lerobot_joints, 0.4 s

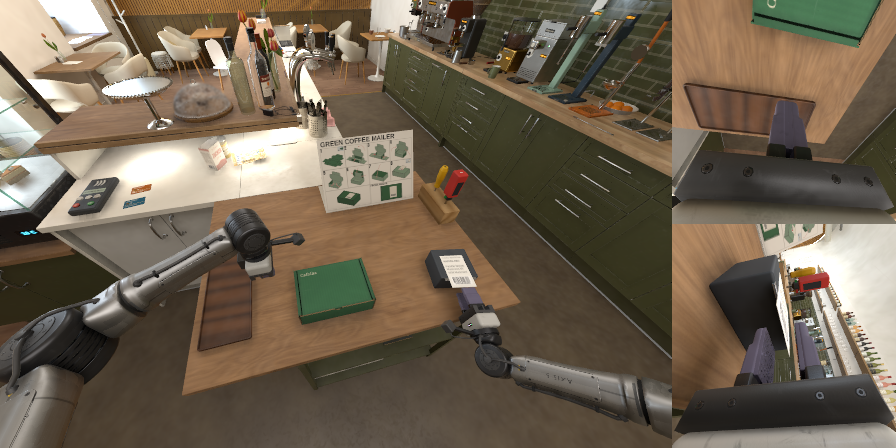R joints 51 68 -106 103 -62 -66 50, 494 -417 975, 100 -4 0, 0 0 100, 26. L joints 70 33 -73 95 74 -97 -23, 551 157 1082, 0 0 -100, -99 -15 0, 0. Torso joints 471. Base. Head -4 49. Camera 238 -6 1618, 66 -5 -75, -7 -100 0
{"right_j1.pos": 50.7, "right_j2.pos": 67.7, "right_j3.pos": -105.8, "right_j4.pos": 103.1, "right_j5.pos": -61.6, "right_j6.pos": -65.7, "right_j7.pos": 50.5, "right_grip.pos": 28, "left_j1.pos": 70.0, "left_j2.pos": 33.3, "left_j3.pos": -72.9, "left_j4.pos": 94.5, "left_j5.pos": 73.8, "left_j6.pos": -96.9, "left_j7.pos": -23.3, "left_grip.pos": 0, "t1.pos": 471.2, "forward.pos": 0.0, "left.pos": 0.0, "turn_left.pos": 0.0, "pan.pos": -4.2, "tilt.pos": 48.6}

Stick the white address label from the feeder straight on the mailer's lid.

{"right_j1.pos": 53.2, "right_j2.pos": 65.8, "right_j3.pos": -106.9, "right_j4.pos": 100.0, "right_j5.pos": -60.3, "right_j6.pos": -64.2, "right_j7.pos": 51.5, "right_grip.pos": 0, "left_j1.pos": 70.0, "left_j2.pos": 33.3, "left_j3.pos": -72.9, "left_j4.pos": 94.6, "left_j5.pos": 73.8, "left_j6.pos": -96.9, "left_j7.pos": -23.3, "left_grip.pos": 0, "t1.pos": 471.1, "forward.pos": 0.0, "left.pos": 0.2, "turn_left.pos": 0.0, "pan.pos": -4.2, "tilt.pos": 48.6}
